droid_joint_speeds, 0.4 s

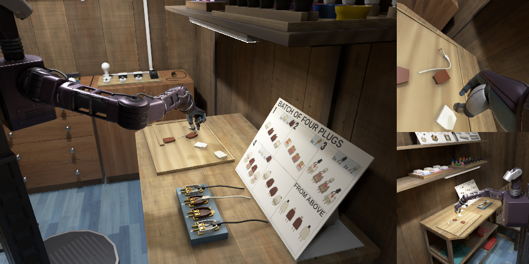R joints 64 67 -71 92 64 -51 9, 554 -352 76, 6 -19 -98, 95 30 0, 9, tips 12 24 105, 13 55 106, 6 37 62, -9 34 55, -18 33 50. Torso joints 621. Base. Camera -244 -1143 587, 65 63 -42, 69 -72 -2

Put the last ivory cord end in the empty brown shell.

[0.24, -0.75, -0.11, -0.51, -0.24, -0.19, 0.21, 0.89, 0.000, 0.000, 0.000, 0.000, 0.000, 0.000, 0.000, 0.000, 0.000, 0.000, 0.000, 0.000, 0.000, 0.000, 0.000, -0.003, 0.000, 0.000, 0.000]
